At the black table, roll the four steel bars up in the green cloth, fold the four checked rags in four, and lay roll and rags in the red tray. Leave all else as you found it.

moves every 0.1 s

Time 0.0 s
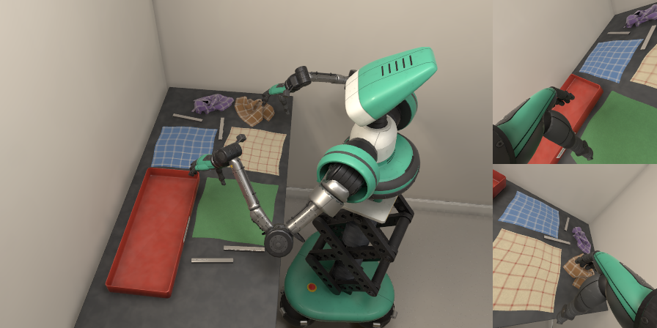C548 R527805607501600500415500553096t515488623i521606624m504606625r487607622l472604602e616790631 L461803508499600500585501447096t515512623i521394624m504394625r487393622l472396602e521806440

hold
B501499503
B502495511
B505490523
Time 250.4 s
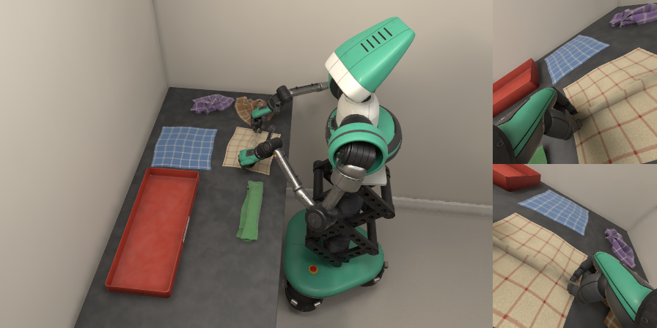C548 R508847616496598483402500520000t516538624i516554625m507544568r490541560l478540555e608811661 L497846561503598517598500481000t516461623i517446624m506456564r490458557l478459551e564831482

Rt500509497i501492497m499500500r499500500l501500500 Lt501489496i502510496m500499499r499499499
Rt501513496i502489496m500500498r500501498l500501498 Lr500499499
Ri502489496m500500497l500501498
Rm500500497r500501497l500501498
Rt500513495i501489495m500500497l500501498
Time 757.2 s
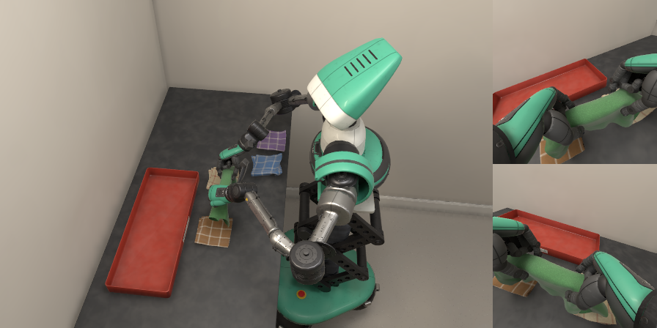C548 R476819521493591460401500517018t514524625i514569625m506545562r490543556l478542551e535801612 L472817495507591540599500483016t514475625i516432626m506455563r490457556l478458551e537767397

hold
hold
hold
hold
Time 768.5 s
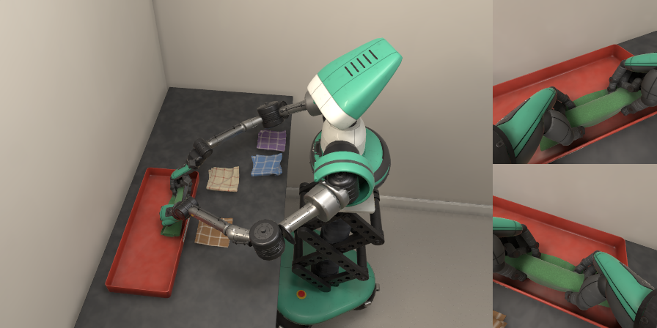C548 R430845520507591458402513513019t514523625i516568626m506545562r490543556l478542551e520798587 L427843493517590539598486488017t515476625i517432626m506455563r490457556l478458551e510778422

R500498499t503517496i501485496m500499504r500499502l501499502 L501500501t501498499i499500500m500500508r500501506l501502507
Rt502506499i500496499m500499508r500499504l501499503 Lt501500499i499498500m500502505r500501505
Rt502501499i499501499m500501508r500498508l501497506 L501499500t501500499i499498499m500501504l500501504
R500497500i499502499m500499507l501498506 L500498500m500500503r500500502
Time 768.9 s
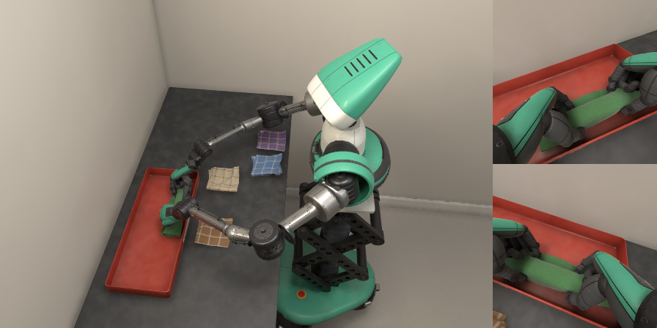C548 R429845520507591458402513513019t514523625i516570626m506544570r490541561l479540555e520798587 L427843493518590539598486488018t515477624i515430625m507457572r490459563l479461558e510778422

Ri499501500r500499505l500499504 Lr500500502l500500501
Rt501498499i500502500m500499503l500500502 Lt500502500i499497500r500500502
Ri500502500 Li500498500m500500501
Rt500496500i500503500r500500501 Lt500504500i500497500r500501501
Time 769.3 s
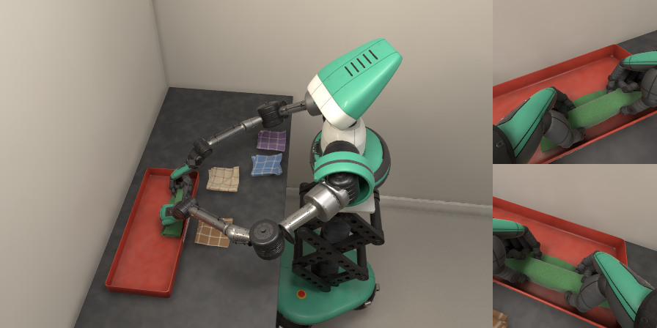C548 R429844520507591458402513512021t516522624i515573625m506543574r490540565l479539559e520797587 L427843493518590539598486488021t515478624i515427625m507457574r490459565l478461559e510778422

Lr500501501
R500499500t500496501i500503500 L500498500t500504500i500497500
R500496500 L499495500
R499491500t500498500 L499491500i500498500
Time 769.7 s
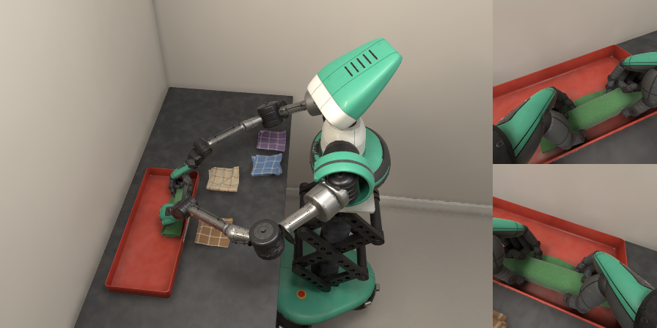C548 R429844520507591458402513512028t515517625i515576625m506543574r490540566l479539559e520797587 L427842493518590539598486488027t515482624i515424625m507457574r490460566l478461559e510777422

R499486500 L499486500
R498482500 L498482501e500491498
R499478500 L498477501500500501500e500488497
R499475501500500501500 L499475500
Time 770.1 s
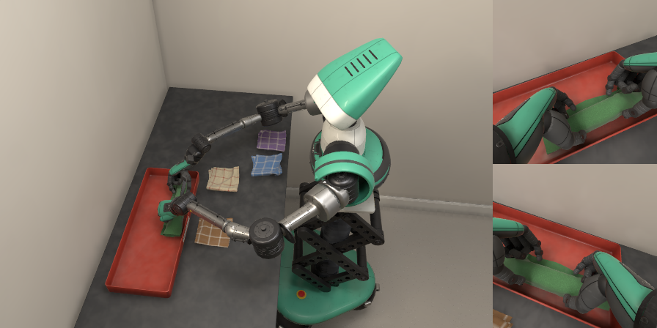C548 R429838520507590458402513513028t515517624i515577625m506543574r490540566l479539559e519795587 L426837493518590539598486488028t515483624i515423625m507457574r490460566l478461559e510774422

R499473501500500502500 L499473500500500502500
R499475500 L499474501501500502500
R499480500501500502500 L499480500
R500486500 L500487500500500501500
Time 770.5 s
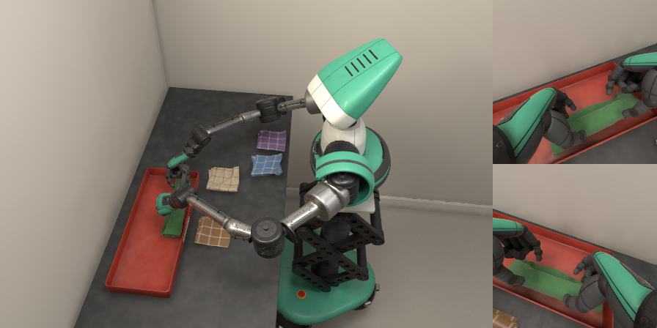C548 R428828520505591458401512513028t515517624i515577625m506543574r490540566l479539559e518792588 L426827493515591539599489488028t515483624i515423625m507457574r490460566l478461559e511771420

L500494500
R500498500
hold
hold
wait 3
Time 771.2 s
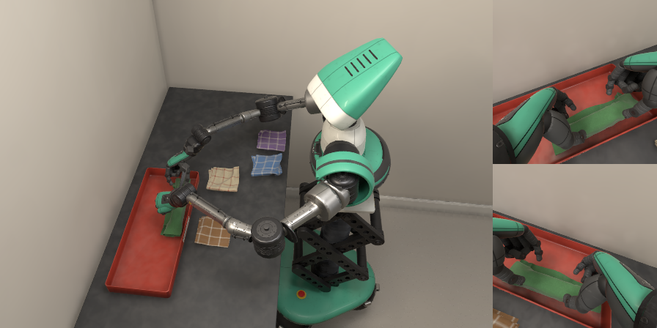C548 R428826520504591459401510513028t515517624i515577625m506543574r490540566l479539559e518791589 L426825493515591539599489488028t515483624i515423625m507457574r490460566l478461559e511771420

L500499500
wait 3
R503498504500499500500t500499500i500501500 L501499499500502501500
R507497509501499500500t500498500i500502500 L503499497499504501500
R513494517503499501500e506499522 L506499494498509502500
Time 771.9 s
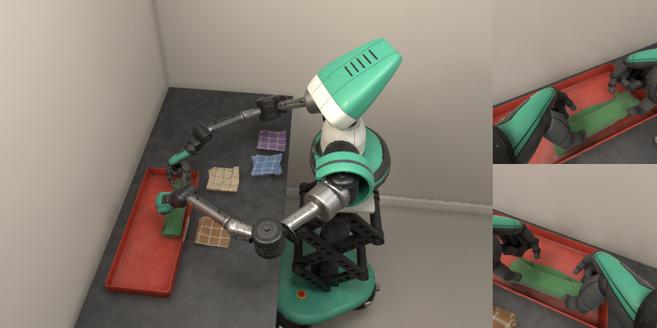C548 R430825522505591460401510512030t515516624i515578625m506543574r490540566l479539559e518792590 L426825493515591538598490484028t515483624i515423625m507457574r490460566l478461559e511771419

R518492524504498501500t500498500i500502500 L509498493497513503500t500499500
R523490531505498501500 L512497490496516504500i500501500
R526489534505498500500t500498500i500502500 L513496489496518504500i500502500
R527488535506497500500 L514497488496519504500t500496500i500504500m500500499
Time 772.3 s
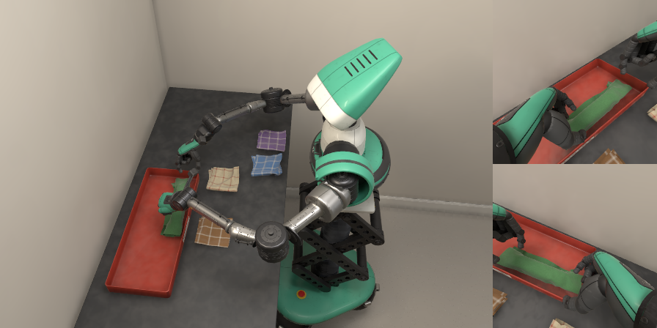C548 R439822534504594466401507510033t515514624i515580625m506543574r490540566l479539559e523792603 L431824488518594529593494463026t515482624i515425625m507457574r490460566l478461559e513771416

R527487536506497500500t500498500i500502500 L514498488496519504500t500499500i500501500m499500500
R527488536506497501500t500498500i500502500 L513498488496519504500t500496500i500503500e506497493
R527488536506497501500t500498500i500502500 L513497488496520504500t500501500i500500501m500500501
R527488536506497500500t500498500i500502500 L514496488496520504500t500496500i500504500m500500499r500500499
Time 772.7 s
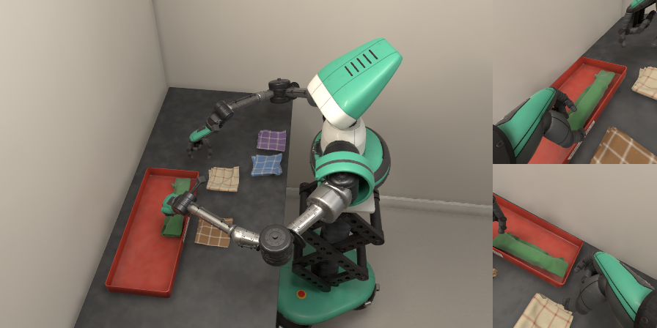C548 R449817549503597474400505507036t515512624i515582625m506543574r490540566l479539559e531790616 L436823483518597519580497440023t515480624i515426626m506457574r490460566l478461559e516770413

R526488537506497500500t500498500i500502500e523488531 L514498488496519504500t500500501i500501500m500499500r500499500
R526489537506497500500t500498500 L514499488496519504500t500501500
R525490538506497501500t500498500i500502500 L515500489496519504500t500501500m500500501r500500501
R525491539505497501500 L516501489497519504500
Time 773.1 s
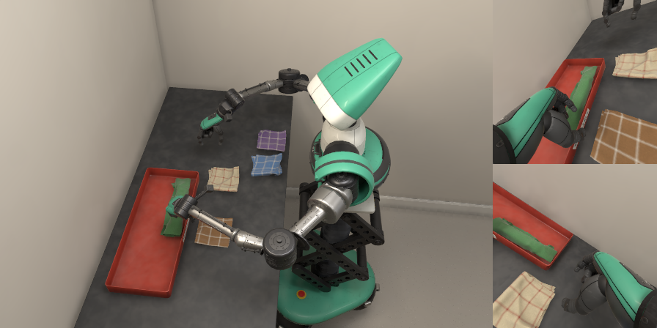C548 R459813564502598483400503504040t515509624i515584625m506543574r490540566l479539559e541786628 L442823478516598509562497421023t515479624i515427625m506457574r490460566l478461559e519771410

R524493540505498500500t500498500i500502500 L517503490498519504500
R523495541505498500500 L517505490499520504500
R522496541504497500500t500498500i500502500 L517506491499520504500t500498500i500501500
R522497542504497500500 L517506491499519504500t500499500
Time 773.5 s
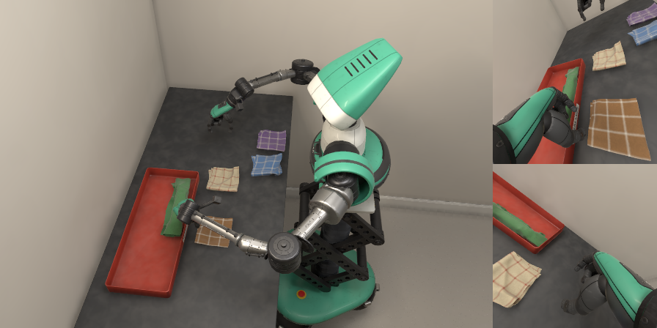C548 R469811580502599489400502500043t515507624i515586625m506543574r490540566l479539559e555781638 L449825474511599503538499408021t515478624i515427625m506457574r490460566l478461559e522772408

R522496542504498500500t500498500i500502500 L517506490499519504500t500499500
R523496542505498501500 L518506490499520504500e508500494
R523496542505498501500t500498500i500502500 L518506490499520504500t500499500i500501500e508499494
R522496541504498501500i500501500 L517506491499519504500e506498495
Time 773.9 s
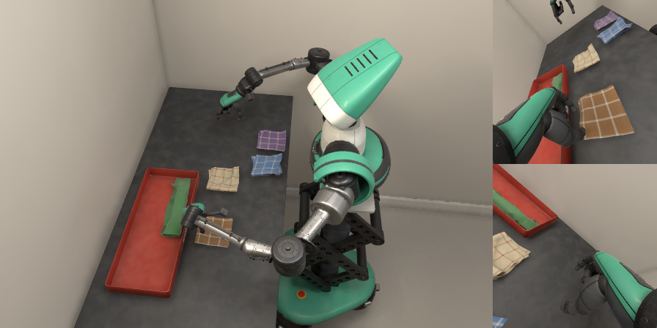C548 R478809598500600495400500498046t515505624i515588625m506543574r490540566l479539559e572771644 L455827470505600499512499401020t515478624i515428625m506457574r490460566l478461559e525772406

R521497541504498500500i500501500 L517508492500518504500
R520497540503498500500t500499500 L514508493500515503500
R518497539503498500500 L511509494500512502500
R517498538 L508511496499508501500
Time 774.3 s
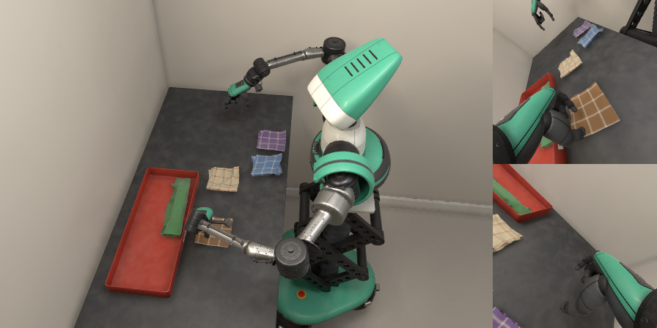C548 R485808613500600500400500495047t515505624i515589625m506543574r490540566l479539559e587760646 L460831467500600499492499400020t515477624i515428625m506457574r490460566l478461559e527773404

R515498536 L505512498499505501500
R514498535 L503512499
R513498534e520488495 L502513500500502500500
R512498532 L501512500
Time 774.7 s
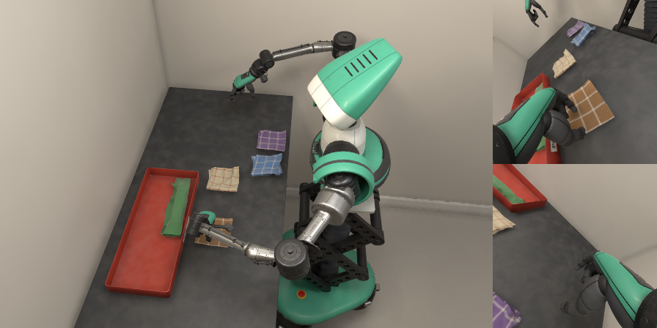C548 R491808627500600500400500495047t515504624i515589625m506543574r490540566l479539559e597752644 L462836467500600498488498401020t515477624i515428625m506457574r490460566l478461559e527774404

R510498528 L501510500
R508499520 L501507500
R505499513 L501505500500501500500
R502500506
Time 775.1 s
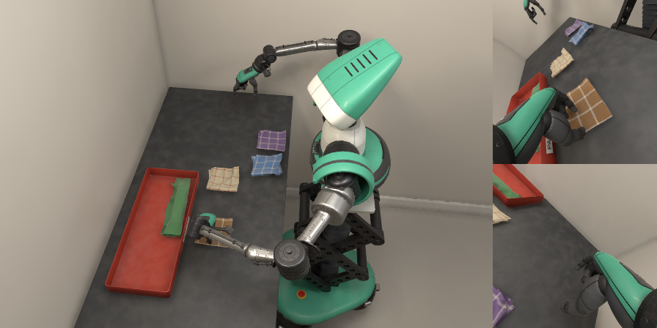C548 R494807635500600500400500495047t515504624i515589625m506543574r490540566l479539559e601750642 L462839467500600498488498401020t515477624i515428625m506457574r490460566l478461559e527775404

hold
R500500500 L500500500
hold
hold
L500502498502500500500i500501500
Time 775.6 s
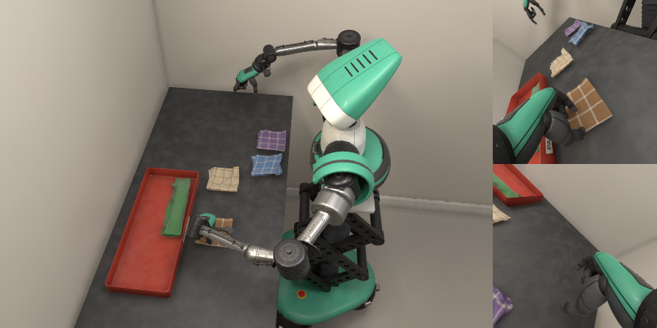C548 R494807635500600500400500495047t515504624i515589625m506543574r490540566l479539559e601750642 L462839467500600498487498401020t515477624i515428625m506457574r490460566l478461559e527775404

L500505496503500499500t500499500i500502500
L500509494505500499500t500495499i500504499m500500499r500500499
L500511495506500499500t500499500i500501500m500499500r500500499
L500512495505500500500r500499500
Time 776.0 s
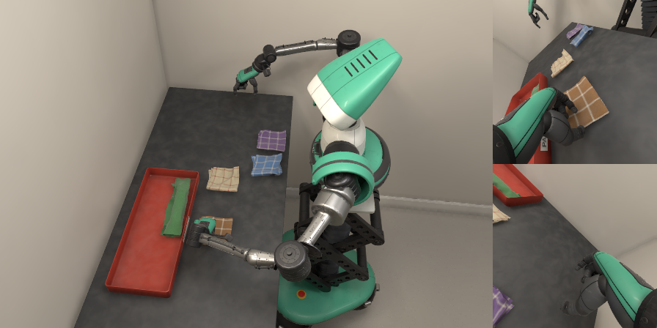C548 R494807635500600500400500495047t515504624i515589625m506543574r490540566l479539559e601750642 L462843465501600505488505401017t515475624i515430625m506456574r490460566l478461559e528777404

L499511497503500500500m500500501r500500501
L500508499
L500506500
hold
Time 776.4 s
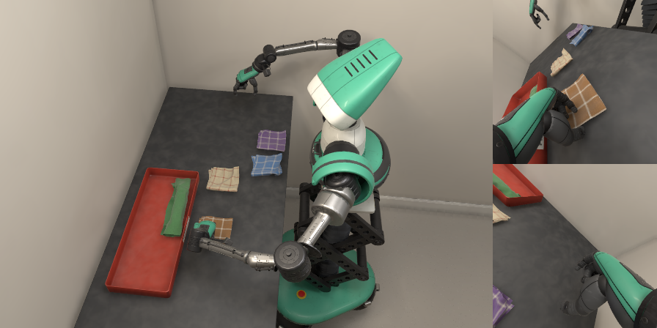C548 R494807635500600500400500495047t515504624i515589625m506543574r490540566l479539559e601750642 L462845465501600507487507401018t515476624i515429625m506457575r490460566l478461559e528778405

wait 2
Lt500499500i500502500
Lt500496499i500504499m500500499r500500499
Lt501489498i501511498m500500497r500500497l501500499
Lt501479494i502519494m500500497l501500497
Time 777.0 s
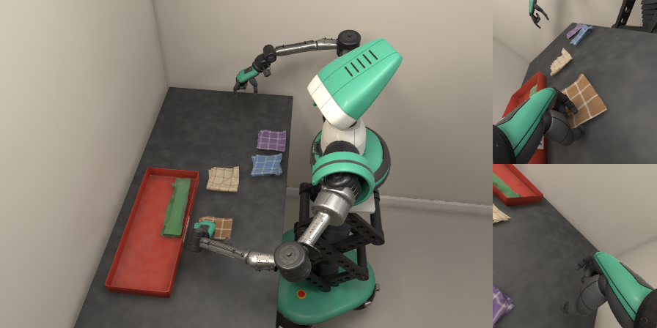C548 R494807635500600500400500495047t515504624i515589625m506543574r490540566l479539559e601750642 L462845465501600507487507401012t516472624i516434625m506457573r490460565l479461559e528778405

Lt502477492i503522492m500500497r500500497
Lt501486496i502513496m500500497r500500497l501500498
Lt501494499i501505499m500500497r500500497l500500498
Lt500495499i500504499m500500497r500500497l500500498
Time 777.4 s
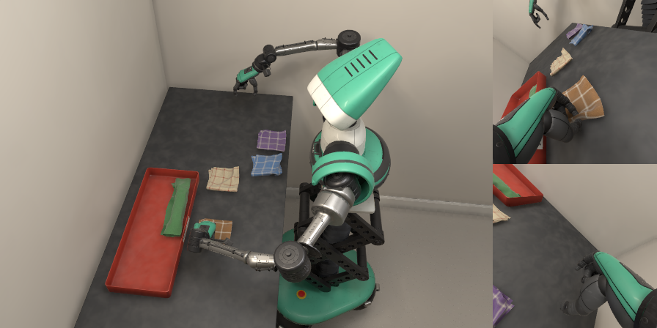C548 R494807635500600500400500495047t515504624i515589625m506543574r490540566l479539559e601750642 L462846465501600507487507401000t516461622i517445622m506457569r490460561l479461556e528779405

Li500504499m500500497r500500497l500500498
Lt500498500i500502500m500500497r500499497l500499498
Lt500497500i500503500m500500497l500499498
Lt500496499m500500497r500499498l500499498
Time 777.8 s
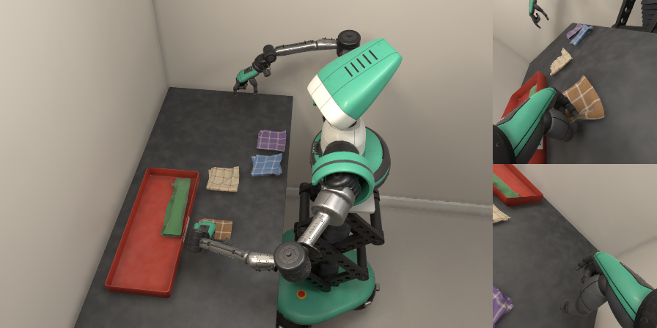C548 R494807635500600500400500495047t515504624i515589625m506543574r490540566l479539559e601750642 L462846465501600507487507401000t516461622i516444623m506456565r490459558l479460553e528779405

Lm500499498r500499498
Lt500498500i500501500l500499499
Lt500500501i500499501m500499501r499498500l500499500
Lt500501501i500498501m500500502r499499502l500500502
Lt500501501m500501503r500500503l501501503
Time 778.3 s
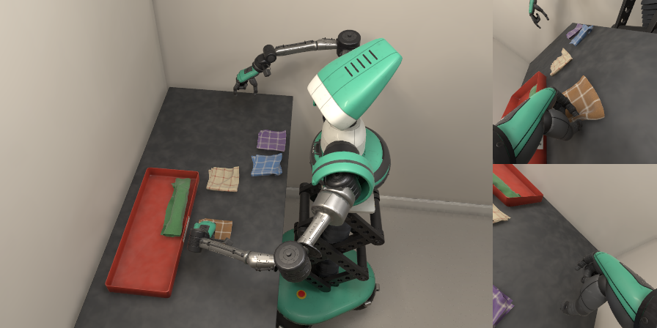C548 R494807635500600500400500495047t515504624i515589625m506543574r490540566l479539559e601750642 L462846465501600507487507401000t515462623i517444624m506455564r490458557l478458552e528779405

Lt500501500m500501504r500501504l501501503
Lt500501500i499497501m500500504r500501503l501501503
Li499499501m500500504r500501503
Lt500495499i500503500m500500502
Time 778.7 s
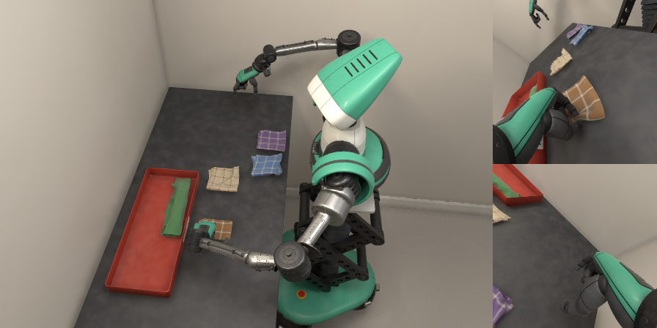C548 R494807635500600500400500495047t515504624i515589625m506543574r490540566l479539559e601750642 L462845465501600507487507401000t515463623i516444624m507456569r490459562l479460556e528779405

Lt501490497i501508497m500500499r500500499l500500499
Lt501488496i502510496m500500497r500500497l500500498
Lt501488496m500500497
L500501500m500500497r500499497l500499498
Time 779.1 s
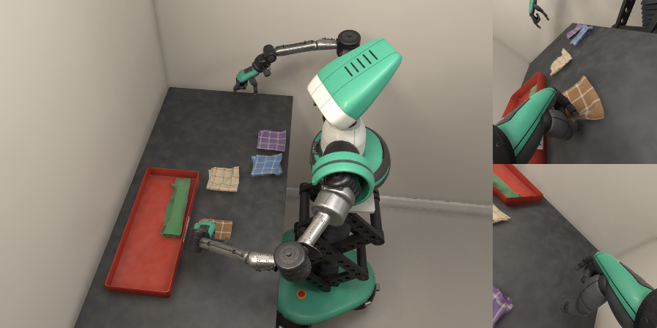C548 R494807635500600500400500495047t515504624i515589625m506543574r490540566l479539559e601750642 L462846465501600507487507401000t515461623i517445624m507456568r490459560l479460555e528779405

Lm500500497l500499498
Lm500500497r500499498l500499498
Lm500499498r500499498l500499498
Lm500499498
L500500500
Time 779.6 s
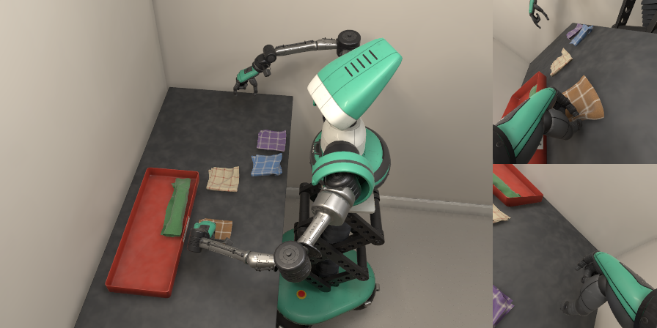C548 R494807635500600500400500495047t515504624i515589625m506543574r490540566l479539559e601750642 L462845465501600507487507401000t515461623i517445624m507455563r490458556l478458551e528779405

L500499500
L500496500499500500500r499499499
L500492501
L500487502498500500500
